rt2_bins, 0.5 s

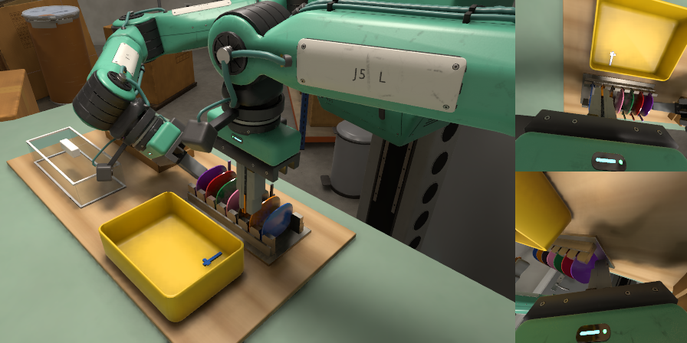R 488 6 891, -57 47 -67, -8 -85 -53, 0. L 508 159 953, 0 -4 -100, 18 -98 4, 3. Camera 732 488 1267, -48 -68 -56, -82 58 0

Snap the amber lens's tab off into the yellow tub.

0 128 128 128 128 128 128 254 202 130 114 128 128 128 255
